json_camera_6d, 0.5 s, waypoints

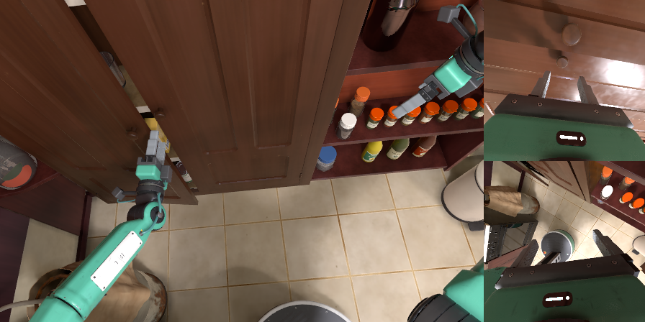R 359 -131 675, -32 35 88, 71 -52 47, 110. L -224 -53 867, 2 -91 42, -7 -42 -91, 55. Camera 1876, -8 -41 -91
{"right": {"position": [0.359, -0.131, 0.675], "rotation": [-0.624, -0.777, 0.085, 0.713, -0.521, 0.470], "gripper": 0.110}, "left": {"position": [-0.224, -0.053, 0.867], "rotation": [-0.998, 0.006, 0.070, -0.066, -0.418, -0.906], "gripper": 0.055}}

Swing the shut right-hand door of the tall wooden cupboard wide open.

{"right": {"position": [0.359, -0.131, 0.676], "rotation": [-0.624, -0.777, 0.085, 0.712, -0.521, 0.470], "gripper": 0.110}, "left": {"position": [-0.229, -0.128, 0.909], "rotation": [-0.998, 0.006, 0.069, -0.066, -0.416, -0.907], "gripper": 0.055}}
